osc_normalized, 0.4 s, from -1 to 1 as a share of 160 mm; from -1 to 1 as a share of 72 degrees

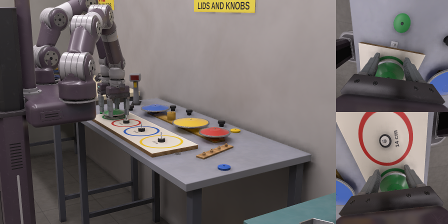R 357 133 43, 0 -2 -100, -100 3 0, 66. L 359 240 43, 0 0 -100, 100 -1 0, 66. Base. Camera -447 -1621 512, 50 83 -24, 86 -52 -1

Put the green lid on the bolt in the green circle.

[-0.002, 0.004, -0.065, 0.000, 0.000, 0.000, -0.39, 0.004, 0.000, -0.066, 0.000, 0.000, 0.000, -0.39, 0.000, 0.000, 0.000]
